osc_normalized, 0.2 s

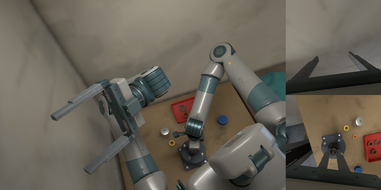R 327 -39 164, 0 0 -100, 84 -54 0, 27. L 238 323 946, -36 88 30, -60 3 -80, 128. Camera -9 212 1379, 53 -12 -84, -45 -88 -16

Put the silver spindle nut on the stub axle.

[-0.002, 0.004, -0.007, 0.000, 0.000, 0.000, 1.00, 0.000, 0.000, 0.000, 0.000, 0.000, 0.000, -1.00]
